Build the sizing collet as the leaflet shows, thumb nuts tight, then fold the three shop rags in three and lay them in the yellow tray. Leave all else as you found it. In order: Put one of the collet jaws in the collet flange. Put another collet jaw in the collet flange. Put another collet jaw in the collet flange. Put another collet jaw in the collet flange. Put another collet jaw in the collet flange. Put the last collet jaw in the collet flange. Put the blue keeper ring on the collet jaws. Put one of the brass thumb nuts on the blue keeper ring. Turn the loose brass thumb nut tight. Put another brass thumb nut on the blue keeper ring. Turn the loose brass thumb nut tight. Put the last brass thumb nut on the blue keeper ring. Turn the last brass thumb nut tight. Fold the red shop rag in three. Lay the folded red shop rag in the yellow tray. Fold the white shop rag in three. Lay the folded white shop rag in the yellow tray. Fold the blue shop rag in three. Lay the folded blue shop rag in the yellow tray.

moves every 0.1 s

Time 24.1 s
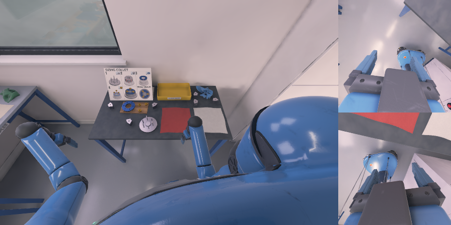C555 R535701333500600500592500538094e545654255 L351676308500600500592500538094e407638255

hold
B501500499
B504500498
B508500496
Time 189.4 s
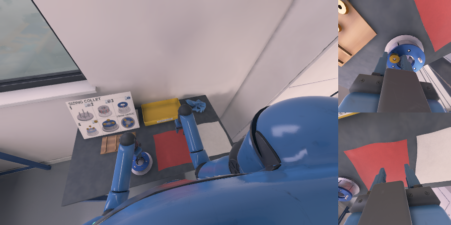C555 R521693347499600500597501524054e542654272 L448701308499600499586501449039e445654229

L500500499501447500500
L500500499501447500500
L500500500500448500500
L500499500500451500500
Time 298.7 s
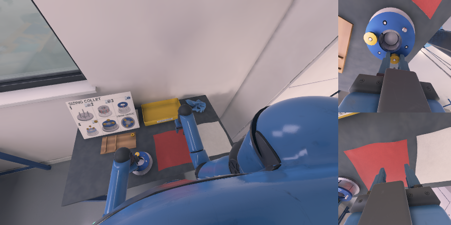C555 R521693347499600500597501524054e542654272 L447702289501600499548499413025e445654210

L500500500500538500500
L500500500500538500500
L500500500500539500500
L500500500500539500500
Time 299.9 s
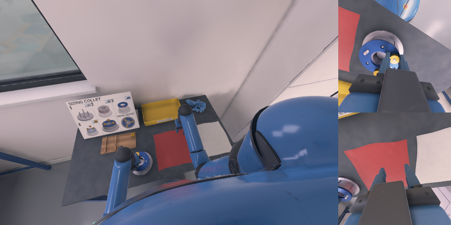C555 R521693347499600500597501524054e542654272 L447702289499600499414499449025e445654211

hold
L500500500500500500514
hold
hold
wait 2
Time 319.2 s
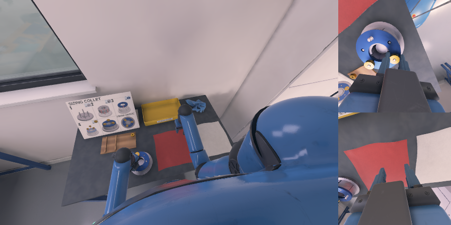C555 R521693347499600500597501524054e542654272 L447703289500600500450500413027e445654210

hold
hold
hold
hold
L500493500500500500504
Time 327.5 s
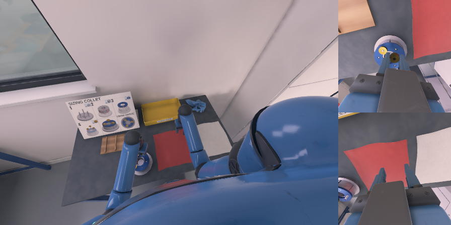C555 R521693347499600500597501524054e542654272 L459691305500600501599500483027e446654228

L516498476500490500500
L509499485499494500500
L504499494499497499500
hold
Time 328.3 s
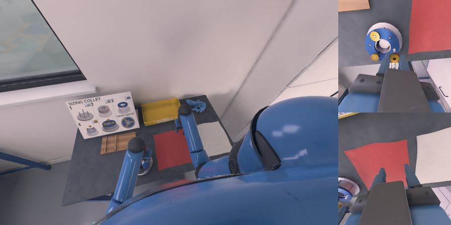C555 R521693347499600500597501524054e542654272 L464690297500600500600500494027e446654223

L500503500
L500504500
L500504500
L500504500
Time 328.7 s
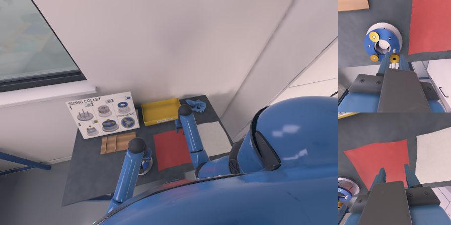C555 R521693347499600500597501524054e542654272 L464692297500600500600500494027e445654222

L500504500
L500504499
L500503499
L500503500
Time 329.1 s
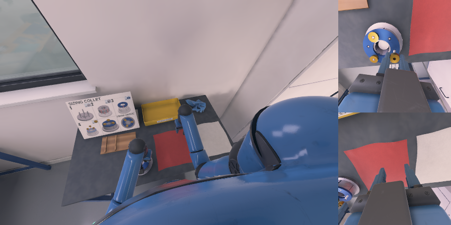C555 R521693347499600500597501524054e542654272 L464694297500600500600500494027e445654222

L500504500
L500504500
L500504500
L499504500
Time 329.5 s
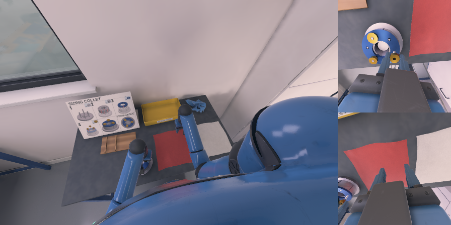C555 R521693347499600500597501524054e542654272 L464696298500600500600500494027e445654222

L499503499
L500503499
L500504500
L500504500
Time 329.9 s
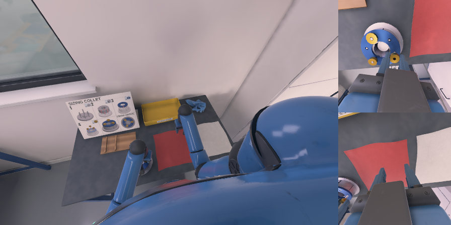C555 R521693347499600500597501524054e542654272 L463698297500600500600500494027e445654221

L500504500
L500504500
L500503500
L500503500
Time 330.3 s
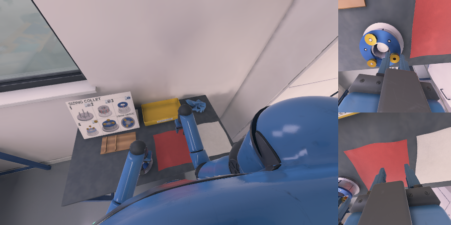C555 R521693347499600500597501524054e542654272 L463699297500600500600500494027e445654221

L500504500
L500504500
L500500500
hold
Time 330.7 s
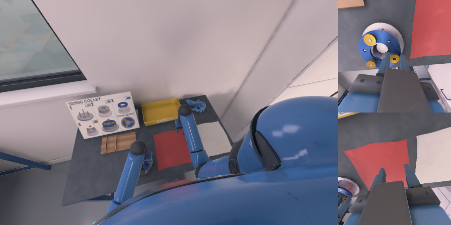C555 R521693347499600500597501524054e542654272 L463700298500600500600500494027e445654221

hold
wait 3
L500500500500500500506
hold
hold
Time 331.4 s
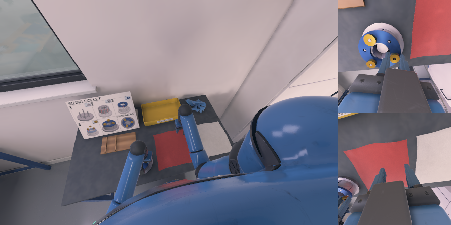C555 R521693347499600500597501524054e542654272 L463700297500600500600500494027e445654221

hold
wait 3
L500500500500501500500
L500500500500507500500
L500500500500513500500
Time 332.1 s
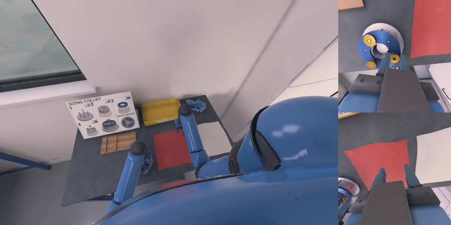C555 R521693347499600500597501524054e542654272 L463700297500600500599500489027e445654221

L500500500500515500500
L500500500500515500500
L500500500500515500500
L500500500500515500500
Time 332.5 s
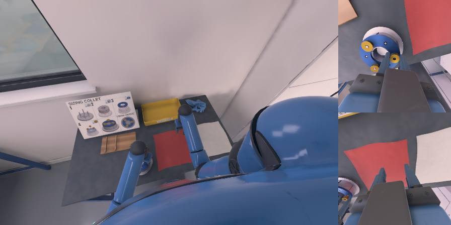C555 R521693347499600500597501524054e542654272 L463700297500600500594500467027e445654221

L500500500500515500500
L501500500500515500500
L501500500500515500500
L501500500500515500500
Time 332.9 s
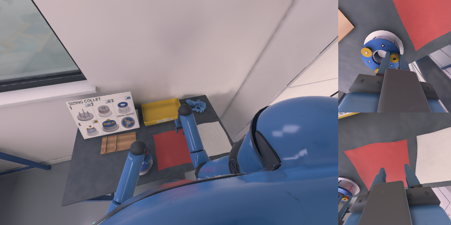C555 R521693347499600500597501524054e542654272 L463700297500600500584500446027e445654221

L500500500500515500500
L500500500500514500500
L500500500500514501500
L500500500500515500500
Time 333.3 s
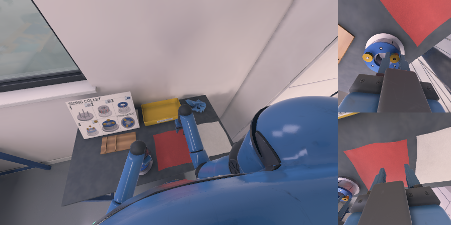C555 R521693347499600500597501524054e542654272 L463700298500600500572500430027e445654221

L500500500500515500500
L500500500500515500500
L500500500500515500500
L500500500500513500500
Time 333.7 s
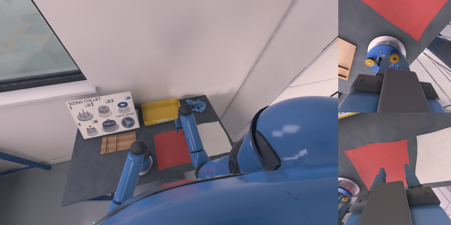C555 R521693347499600500597501524054e542654272 L463700298500600500553500415027e445654221

L500500500500508500500
hold
hold
L500500500500503500500
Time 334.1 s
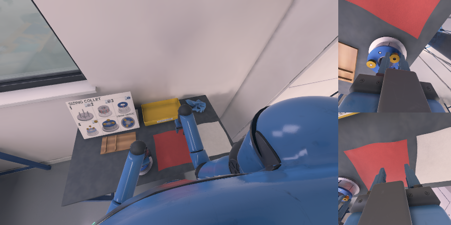C555 R521693347499600500597501524054e542654272 L463700298500600500545500411027e445654221

L500500500500517500500
L500500500500531500500
L500500500500537500500
L500500500500538500500
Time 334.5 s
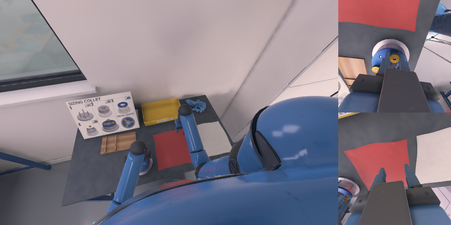C555 R521693347499600500597501524054e542654272 L463701298500600500506500400027e445654221

L500500500500538500500
L500500500500537500500
L500500500500537500500
L500500500500538500500
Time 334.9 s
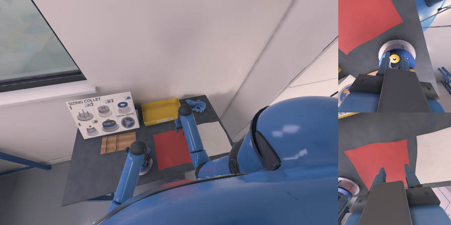C555 R521693347499600500597501524054e542654272 L463701298500600500450500413027e445654221

L500500500500538501500
L500500500500537501500
L500500500500538500500
L500500500499534500500
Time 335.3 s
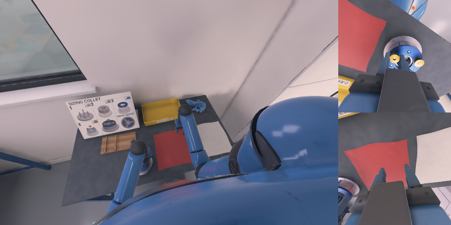C555 R521693347499600500597501524054e542654272 L463701298500600500411500455027e445654221

L500500500500520500500
L500500500500506500500
hold
hold
L500500500500500500515
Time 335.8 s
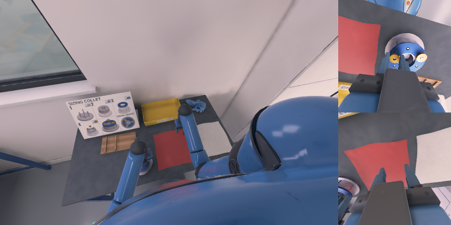C555 R521693347499600500597501524054e542654272 L463701298500600500404500471027e445654221

hold
hold
hold
hold
hold
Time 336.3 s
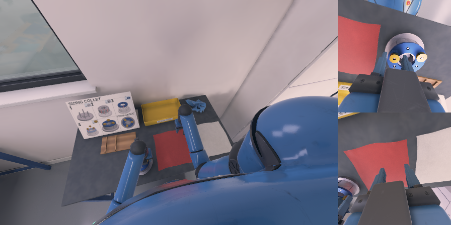C555 R521693347499600500597501524054e542654272 L463701298500600500404500472042e445654221

L500499500500495500500
L500499499500475500500
L500500499500456500500
L500500500500449500500
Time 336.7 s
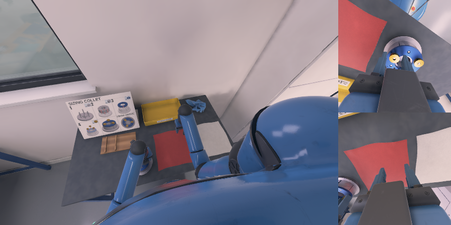C555 R521693347499600500597501524054e542654272 L463700298500600500415500447042e445654221

L501500500500447500500
L501500500500447500500
L500500500500447500500
L500500500501447500500
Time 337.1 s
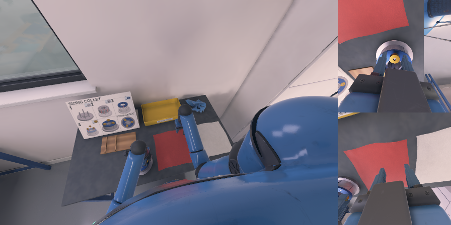C555 R521693347499600500597501524054e542654272 L463701298500600500479500402042e445654221

L500500499501447500500
L500499499500447500500
L500499500500447500500
L500500500500447500500
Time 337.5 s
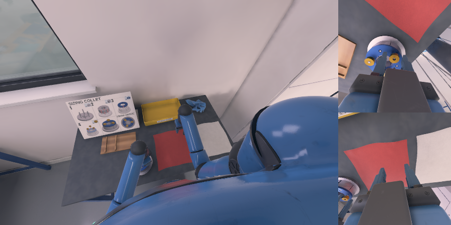C555 R521693347499600500597501524054e542654272 L463700298499600500565501424042e445654221

L500500500500447500500
L499500500500447500500
L499500500500448500500
L500500499501448499500
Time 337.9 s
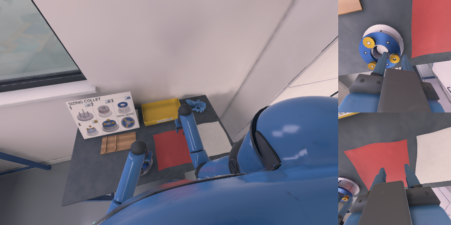C555 R521693347499600500597501524054e542654272 L463701298499600500599501486042e445654221

L500500499501463500500
L500500500500485500500
hold
hold
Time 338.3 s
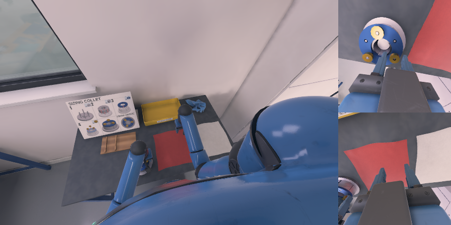C555 R521693347499600500597501524054e542654272 L463701298499600500596500529042e445654221

hold
L500499500500500500496
hold
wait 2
L500500500500500500496
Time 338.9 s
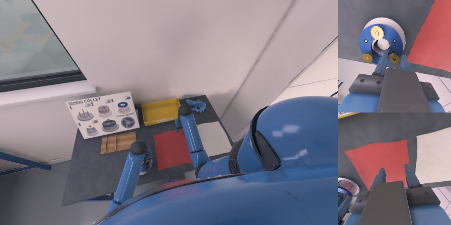C555 R521693347499600500597501524054e542654272 L463700298499600500596500529034e445654221

hold
L500500499500500500496
hold
L500500500500500500496
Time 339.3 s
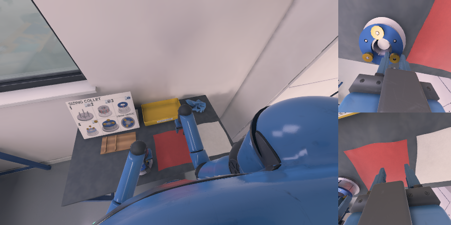C555 R521693347499600500597501524054e542654272 L463701298499600500596500529030e445654221

hold
L500500500500500500496
hold
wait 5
L500500500500505500500
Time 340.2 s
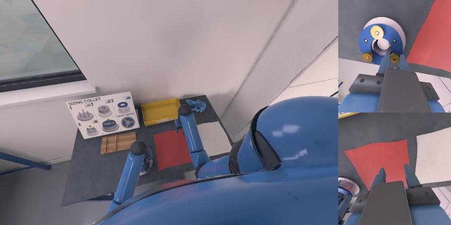C555 R521693347499600500597501524054e542654272 L463701298500600500596500528027e445654221

L500500500500520500500
L500500500500533500500
L500500500500538500500
L500500500500539500500
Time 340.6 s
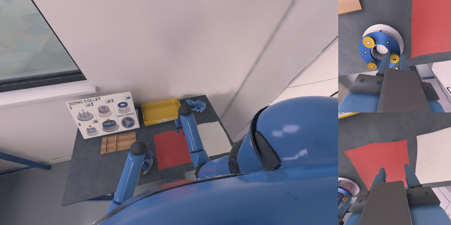C555 R521693347499600500597501524054e542654272 L463701298500600500598500479027e445654221

L500500500500539500500
L500500500500539500500
L500500500500539500500
L500500500500538501500
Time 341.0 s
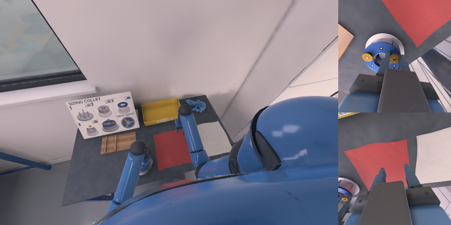C555 R521693347499600500597501524054e542654272 L463701298500600500574500432027e445654221

L500500500500538501500
L500500500500539500500
L500500500500539500500
L500500500500539500500
